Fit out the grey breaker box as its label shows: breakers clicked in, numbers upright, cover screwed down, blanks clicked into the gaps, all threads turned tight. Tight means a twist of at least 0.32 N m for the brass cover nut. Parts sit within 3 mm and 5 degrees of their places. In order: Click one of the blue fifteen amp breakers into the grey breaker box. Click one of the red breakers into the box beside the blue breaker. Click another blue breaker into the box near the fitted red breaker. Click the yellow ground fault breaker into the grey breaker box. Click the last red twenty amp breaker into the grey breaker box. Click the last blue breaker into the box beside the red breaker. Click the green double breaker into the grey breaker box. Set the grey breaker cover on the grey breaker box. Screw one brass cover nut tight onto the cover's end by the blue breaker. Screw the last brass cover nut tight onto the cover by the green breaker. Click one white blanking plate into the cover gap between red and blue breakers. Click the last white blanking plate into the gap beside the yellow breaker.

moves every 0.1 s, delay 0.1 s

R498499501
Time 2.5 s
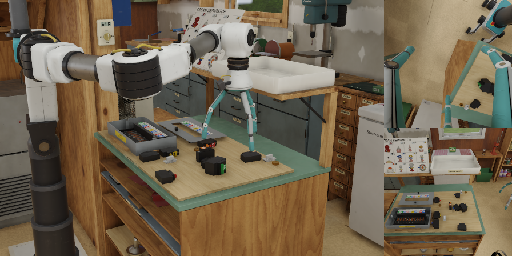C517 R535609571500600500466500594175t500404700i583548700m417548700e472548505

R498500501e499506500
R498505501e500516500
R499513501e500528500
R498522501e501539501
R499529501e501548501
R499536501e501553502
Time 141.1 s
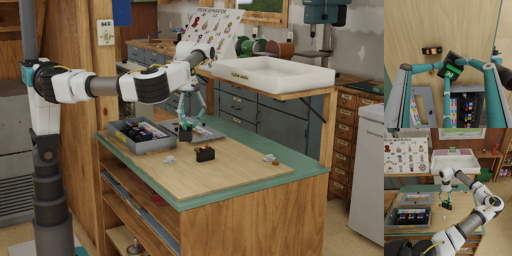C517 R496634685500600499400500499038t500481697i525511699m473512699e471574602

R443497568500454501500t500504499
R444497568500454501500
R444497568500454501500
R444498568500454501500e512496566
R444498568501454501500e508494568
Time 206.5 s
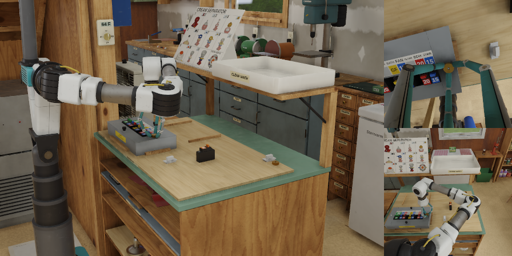C517 R461652713500600500469500405021t500484698i517508699m488509698e478593627

R499498500500526500500e500497496
R499498500500526500500
R499498500500526500500
R498498500500524500500i462483482
R499498500500518500500
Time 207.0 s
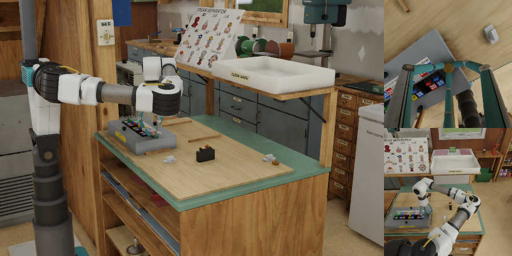C517 R461652713500600500442500419021t500484698i517508699m488509698e479593627

Ri462484482m531477483
hold
hold
hold
Ri461485482m530476483
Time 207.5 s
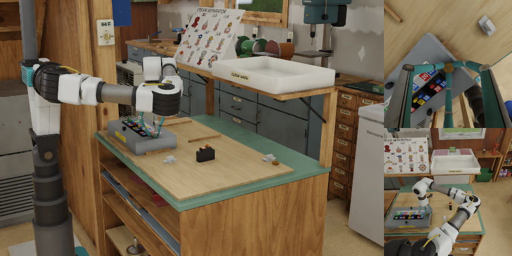C517 R461652713500600500430500429021t500484698i517508699m488509698e479593627

R498498499500501500500
R498498500500506500500
R498498500500511500500
R498498500500516500500
R498498500500518500500
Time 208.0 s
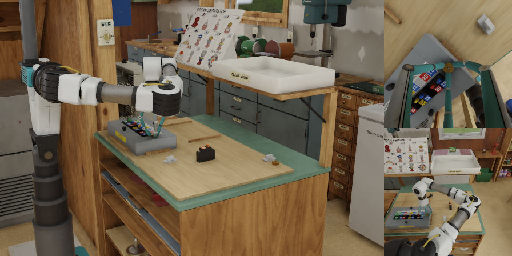C517 R461652713500600500427500432021t500484698i516508699m487509698e479593627

R498499500500519500500
R498499500500519500500
R498498500499519500500i461486482m530475483
R498498499499519500500
R498498499500514500500
